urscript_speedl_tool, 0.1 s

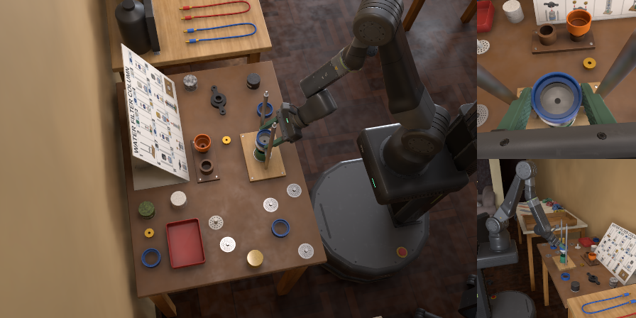R 133 1356 726, -72 68 -14, -20 0 98, 59. Base. Camera 1499, 3 90 43, 100 -3 0

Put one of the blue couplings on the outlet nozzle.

speedl(in_tool([-0.009, 0.000, 0.007, 0.00, 0.00, 0.00]), a=5)
rq_move(144)
set_base([0.000, 0.000, 0.00])
